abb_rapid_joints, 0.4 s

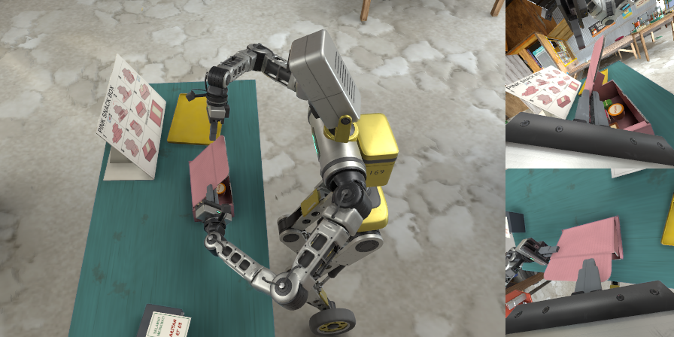R joints 85 52 -63 114 97 -89 59, 425 -149 242, 18 34 -92, 9 -94 -33, 0. L joints 62 45 -85 94 -5 39 27, 443 3 151, 3 -100 -1, -74 -1 -67, 5. Torso joints 380. Base. Camera 386 942 1422, -5 -62 -78, -100 10 -1
T_ROB_R: MoveAbsJ [84.5,52.2,-62.9,113.8,96.6,-89.4,58.9], vmax, fine, tool0;
T_ROB_R: g_MoveTo 0.0;
T_ROB_L: MoveAbsJ [61.6,44.7,-85.0,94.4,-5.5,38.8,27.3], vmax, fine, tool0;
T_ROB_L: g_MoveTo 4.5;
Set_torso [379.6];
Set_base [0.0,0.0,0.0];

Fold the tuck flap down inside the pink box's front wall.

T_ROB_R: MoveAbsJ [90.4,33.1,-69.6,113.3,88.3,-91.0,76.5], vmax, fine, tool0;
T_ROB_L: MoveAbsJ [61.5,44.7,-84.9,94.3,-5.4,38.9,27.2], vmax, fine, tool0;
T_ROB_L: g_MoveTo 3.6;
Set_torso [377.4];
